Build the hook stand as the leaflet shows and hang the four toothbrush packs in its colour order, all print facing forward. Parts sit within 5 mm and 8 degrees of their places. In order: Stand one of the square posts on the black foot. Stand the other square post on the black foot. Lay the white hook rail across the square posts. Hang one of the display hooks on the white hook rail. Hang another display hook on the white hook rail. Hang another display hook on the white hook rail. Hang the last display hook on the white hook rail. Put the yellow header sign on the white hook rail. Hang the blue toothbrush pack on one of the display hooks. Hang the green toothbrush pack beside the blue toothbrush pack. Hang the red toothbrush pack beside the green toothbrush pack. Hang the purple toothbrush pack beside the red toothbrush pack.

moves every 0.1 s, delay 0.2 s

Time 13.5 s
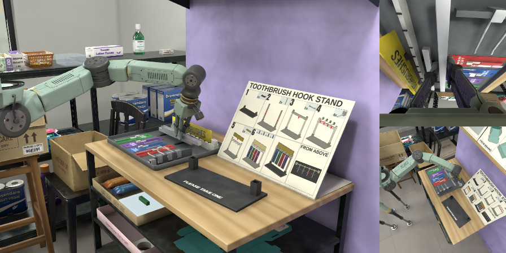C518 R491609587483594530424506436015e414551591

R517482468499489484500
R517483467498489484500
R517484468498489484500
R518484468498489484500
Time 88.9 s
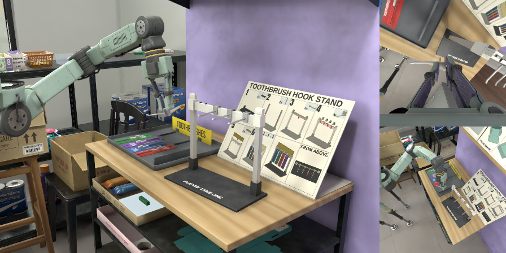C518 R480567535520596483593476472014e402541596

R516477493496481501500e516495484
R517480494496481502500
R517482494497481503500
R518485494497481503500
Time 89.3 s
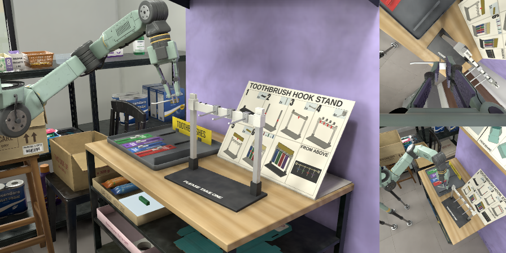C518 R487557532523596483597476500014e408537589

R518488495497481504500
R518491497497481504500
R519494498497481505500
R520497498498481506500
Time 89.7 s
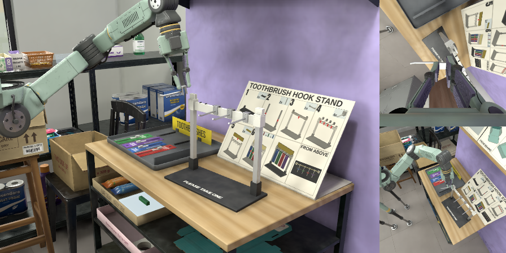C518 R493551530522596485595482525014e412533582

R519500498499482506500
R519502499500482506500
R518504501500483507500
R516508501500485507500
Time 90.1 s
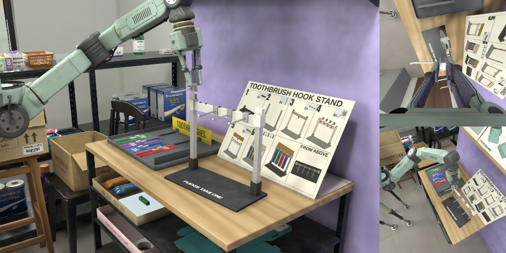C518 R502550529516598488584493553014e420530569

R511514500500490505500
R505517500500495502500
R501512500
hold
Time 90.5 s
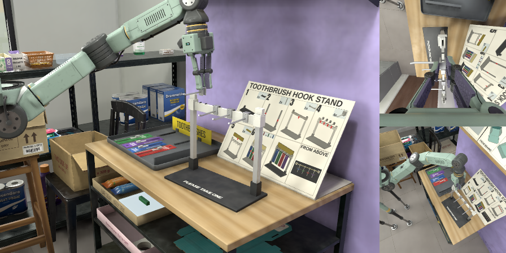C518 R508554529510599490573500568014e425532562

R500500500
hold
hold
R500502500
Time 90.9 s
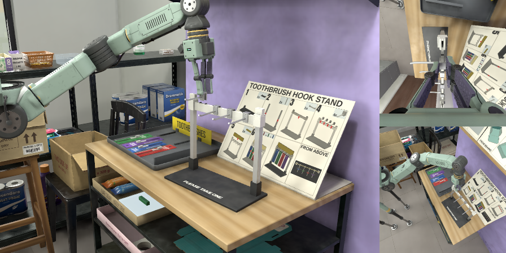C518 R508556529510599490573500569014e425533563

R500503500
R500504500
R500504500
R500506500
R499507500
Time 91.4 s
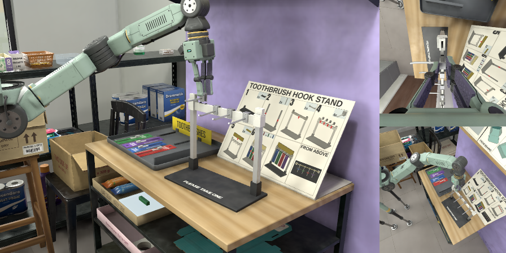C518 R508558529510599490573500568014e425533564

R499509500
R500509500
R501509500
R500509500
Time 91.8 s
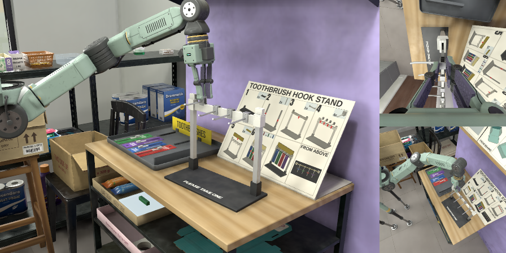C518 R508561529510599490573499568014e424535566

R500508500
R500506500
hold
R500502500
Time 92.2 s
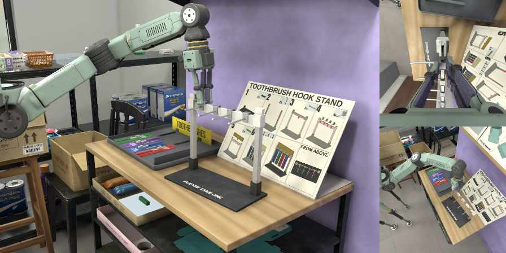C518 R508564529510599490573500568014e424536568

hold
hold
R500501501500500500514
R500499501500500500509
hold
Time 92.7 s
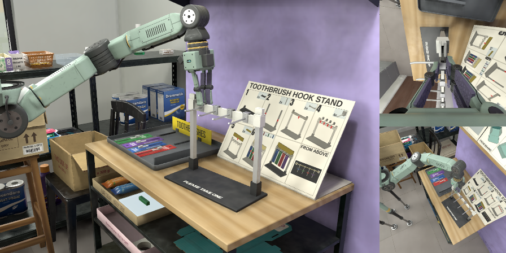C518 R508565529510599490573499569015e424536568

hold
hold
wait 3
R500491500
R500482500
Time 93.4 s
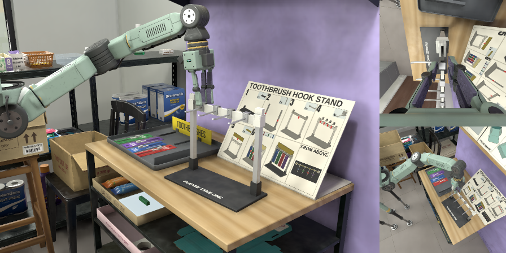C518 R508564529510599490573499568023e424536568

R500474501500501500500
R499474504501504499500
R498480510501509497500
R497490515501514496500
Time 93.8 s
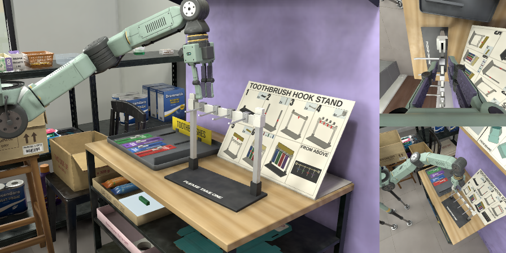C518 R508556529510599490574499568023e424532563

R497496520501516496500
R497498522501518495500
R497499522502519495500
R497499522502519495500
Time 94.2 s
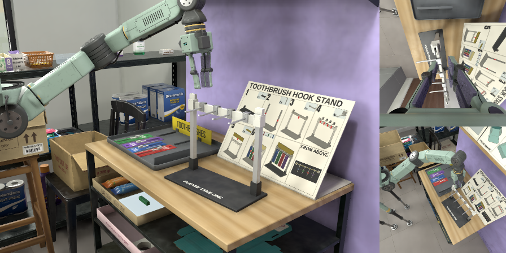C518 R507552536514598489585494552023e421532569

R497500521502518495500
R496500522502518495500
R496501521503518495500
R496502522503519495500
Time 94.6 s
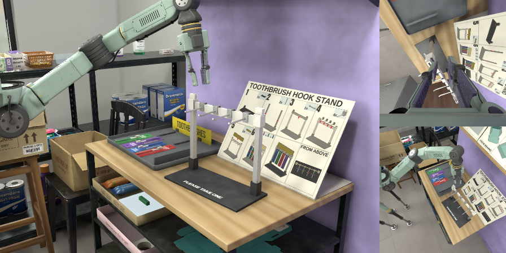C518 R506552545518598487595486526023e417533576

R496503522503518495500
R496503522503518495500
R497504521503518496500e494510514
R497505522503519496500
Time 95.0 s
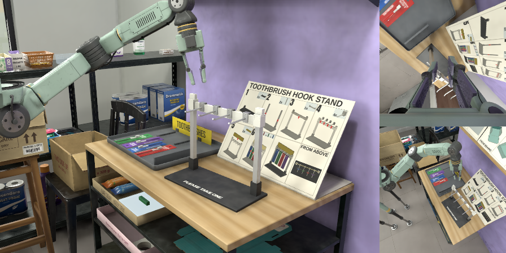C518 R504552554522597486598478499023e413535583

R496506522504518496500
R496505521504518495491
R496505521504518495500
R496507522504518496500
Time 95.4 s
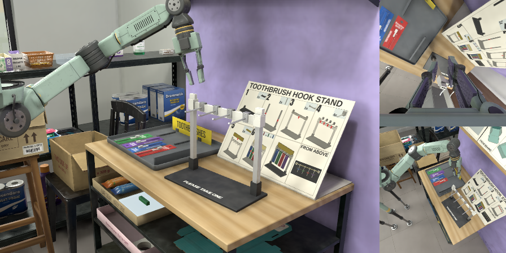C518 R503555564524596485592472472023e410539589

R496508522504518496500
R496508523504518496500
R496508523504518496500
R496509522504518496500
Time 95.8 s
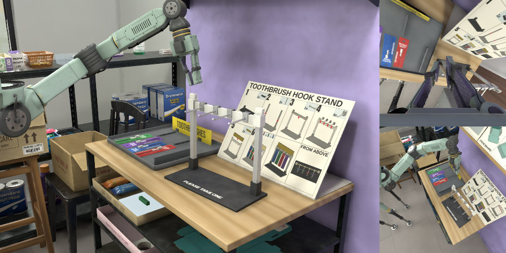C518 R501557573526595483579469447014e406543594

R496509522505519496500
R495510522505518496500
R495510522504518496500
R496511522504518496500
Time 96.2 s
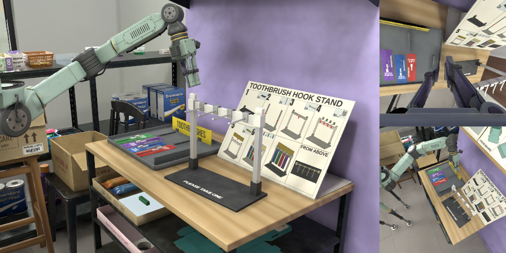C518 R500560581527595482563468429014e404546597

R496512523504518496500
R496511522504518496500
R495512523505518495500
R496512522505518495500
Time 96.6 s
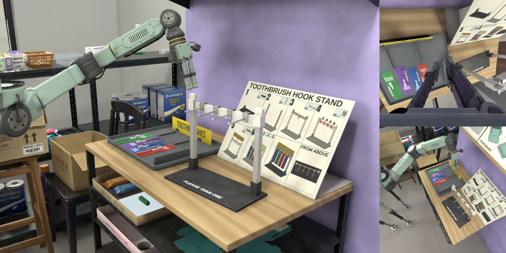C518 R498566592528594480537470412014e401551602

R496514522504519496500
R496514522504519496500
R495514522504518496500
R495515523504518496500
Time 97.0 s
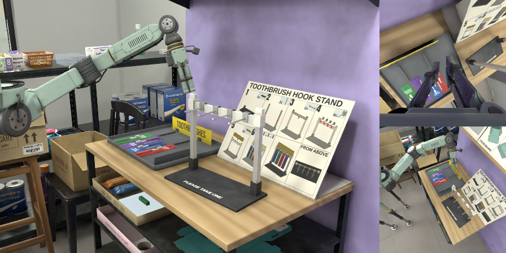C518 R496571601529593478510474404014e399556604

R495516523504518496500
R495516523504518496500
R495516523504518496500
R495516523504518495500
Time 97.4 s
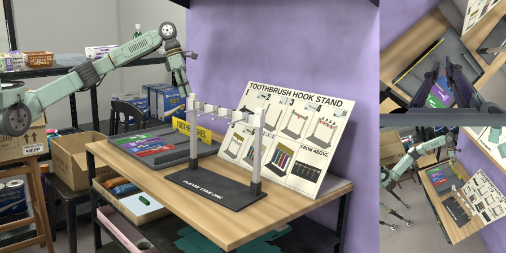C518 R494578611528593476482480404014e397560606

R495517523504518495500
R495518523503518495500
R496518522503518496500
R496519522503518495500
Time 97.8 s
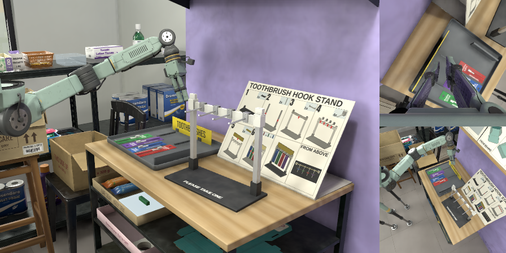C518 R492585621528592473456487411014e397563607

R495519523503518495500
R495520524503518495500
R496520522503518495500
R495521521503517495500
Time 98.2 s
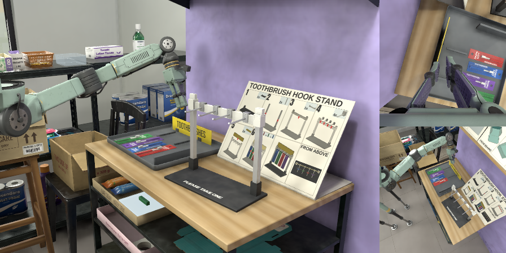C518 R490593630527591469434494426014e401566606

R497519514502511497500
R499517507501505499500
R501511501
hold
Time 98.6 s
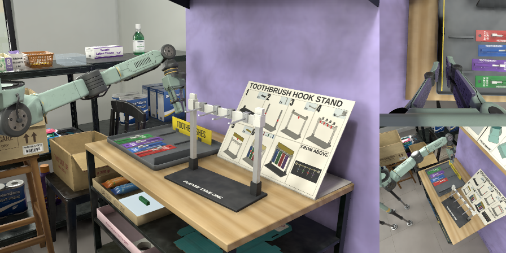C518 R489601637525590466420500440014e405567603

hold
hold
R501504498
R502510495
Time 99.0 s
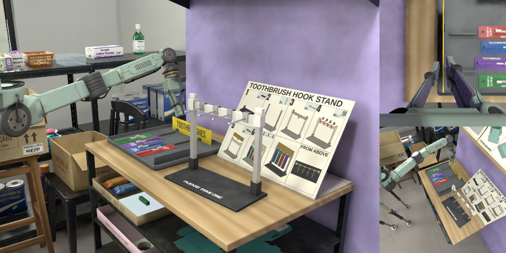C518 R489603637525591466420500441014e405568603

R503515493
R505518493
R505518494
R505516494
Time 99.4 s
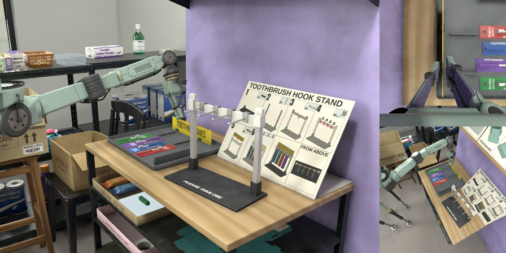C518 R490607635525591466420500441014e402572605

R503513495
R502509496
R502506498
R501504499
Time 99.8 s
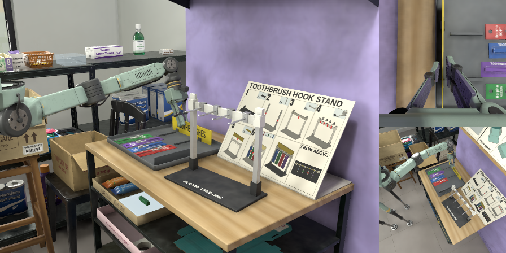C518 R492614633525591466420500441014e401576606

hold
hold
hold
R500500500500500500486
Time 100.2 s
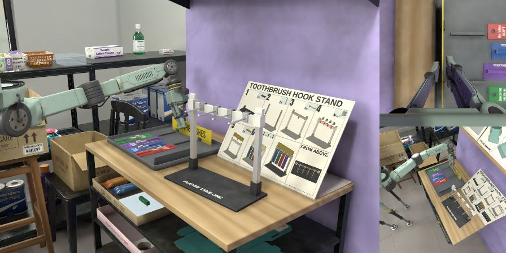C518 R492615633525591466420500440014e401577606

hold
hold
hold
hold
hold
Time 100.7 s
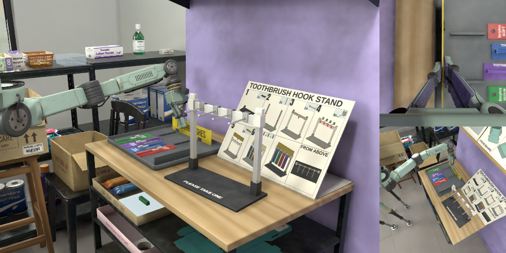C518 R492615633525591466420500440003e401577606

hold
hold
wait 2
R500491500
R500481499
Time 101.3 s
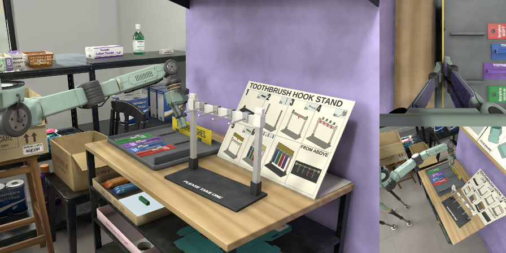C518 R492615633525591466420500441002e401577606

R501470495
R503465489501500499500
R506460477501500498500
R507460467501499498500
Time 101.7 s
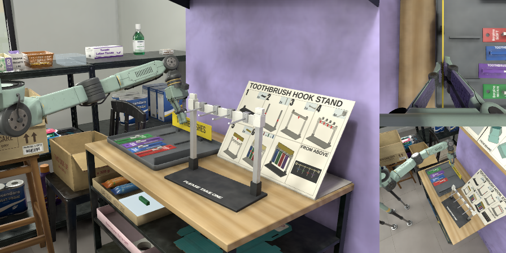C518 R492606631525591466420500440002e402571606

R508461462500499498500
R509463462500499497500e498493500
R509462460500499497500
R509463458500499498500
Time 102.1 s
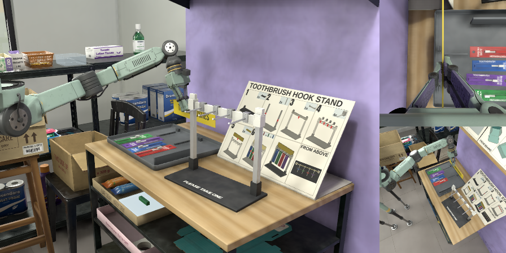C518 R495590618529590468421504439002e399567607

R510463457499499498500
R510465457499499498500
R510467457499499498500
R510469456
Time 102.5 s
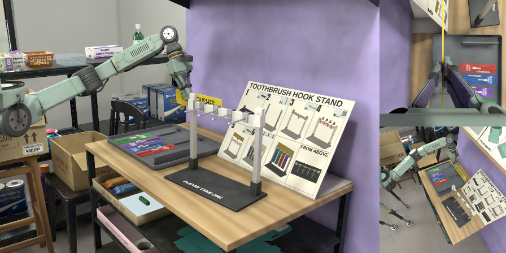C518 R499574600532589469422507438002e401561604

R510469453499499499500
R510471453499498499500
R510473453499498499500
R511475451499499499500
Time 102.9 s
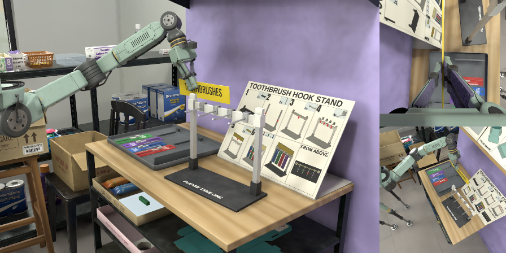C518 R503561581534589469423507436002e406554599

R511478451498499500500
R511479450498498500500
R511483450
R511484447499499501500
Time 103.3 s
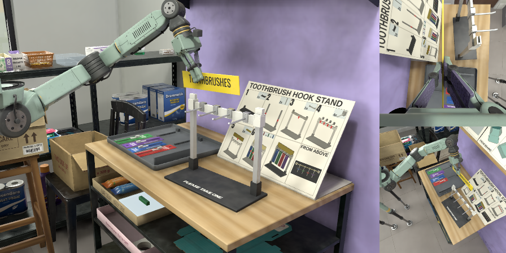C518 R507551561535588468425506435002e413547591

R512487447498499502500
R512490446498498502500
R511494449499498502500
R510498453499498502500
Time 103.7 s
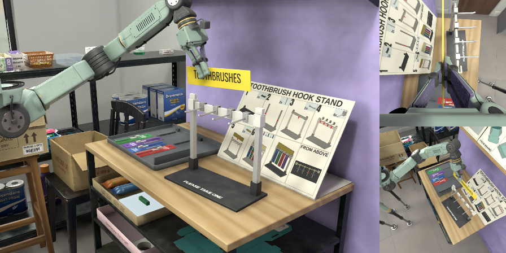C518 R512545538534588467426503433002e421541578

R506505469499499502500
R503512486
R501512498
R500507501
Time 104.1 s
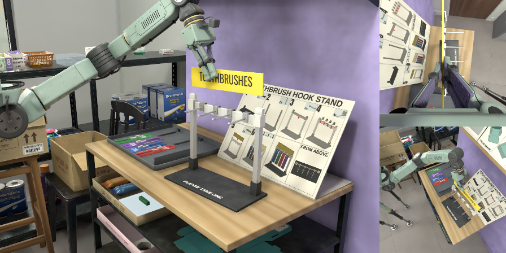C518 R515545522531589467427500431002e425540570

R500502500
hold
hold
R499502501
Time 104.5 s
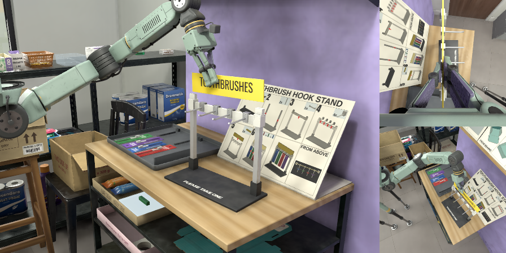C518 R515548522532589467427500431002e425542572

R498504501
R499504500
R500504500
R500504500
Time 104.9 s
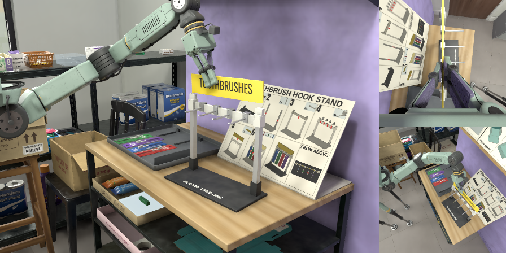C518 R514549522532589467427500431002e425542573

R500504501
hold
hold
hold
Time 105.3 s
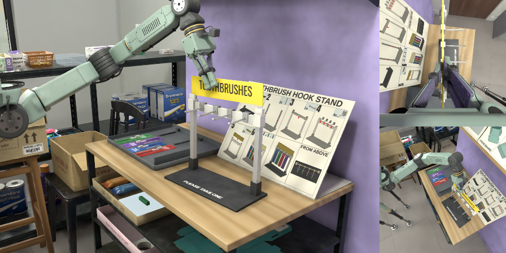C518 R515550522531589467427500431002e425543574

R499501501
R498502502
R498504502
R499505501
R500505500
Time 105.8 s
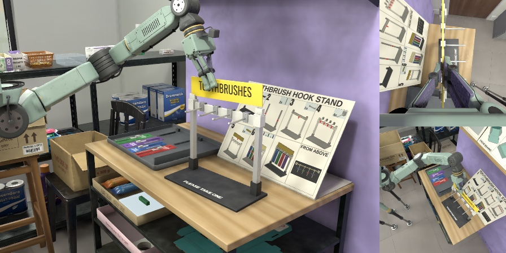C518 R514551522532589467427500431002e424544575

R500504500
hold
hold
R500502500
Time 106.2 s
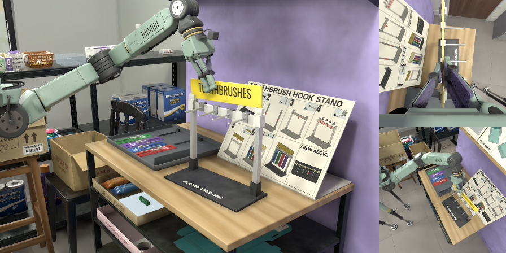C518 R514553523532588466427500431002e424545576

hold
R500501500
R500496500
R500492499
hold
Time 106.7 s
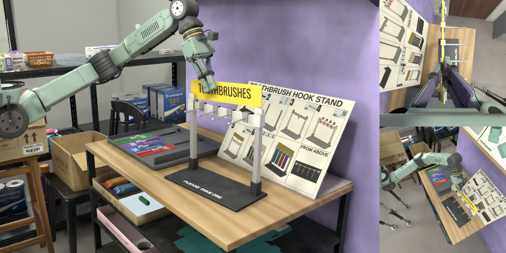C518 R514552523532589466427500431002e424545576

hold
R501500500
hold
hold
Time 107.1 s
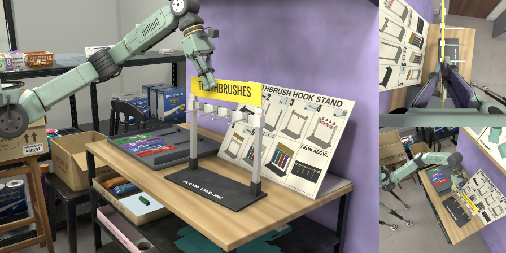C518 R514551522531589467427500431002e425543574

hold
R499501500
R498502501
R499503501
R500504500e502505502
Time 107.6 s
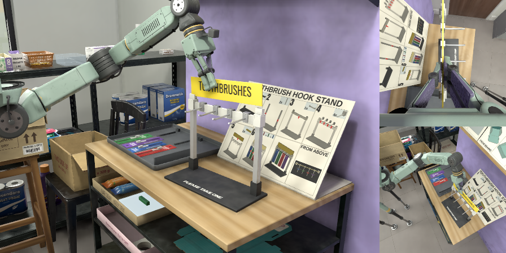C518 R514551522531589467427500431002e424544575

R500505500
R500505500
hold
hold
